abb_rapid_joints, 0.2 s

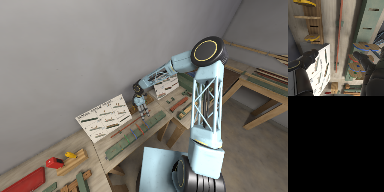R joints 6 47 50 115 -43 41 -156, 535 343 180, -9 9 -99, -70 -72 0, 104, tips 0 -65 176, 30 125 157, 0 62 178, -30 125 157. Torso joints 652. Base. Camera 18 213 951, 66 9 -74, 13 -99 0
MoveAbsJ [6.0,46.9,50.2,114.5,-43.4,41.5,-156.2], vmax, fine, tool0;
g_MoveTo 104.3;
Set_thumb [0.0,-65.3,175.9];
Set_index [30.3,124.8,156.7];
Set_middle [0.0,62.4,178.0];
Set_ring [-30.3,124.8,156.7];
Set_torso [651.7];
Set_base [0.0,0.0,0.0];

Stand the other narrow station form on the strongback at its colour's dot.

MoveAbsJ [6.0,48.9,48.8,108.4,-44.5,45.3,-159.6], vmax, fine, tool0;
g_MoveTo 104.1;
Set_thumb [0.0,-64.9,176.0];
Set_index [30.3,124.8,156.6];
Set_middle [0.0,62.2,178.0];
Set_ring [-30.3,124.8,156.6];
Set_base [0.3,0.0,0.0];
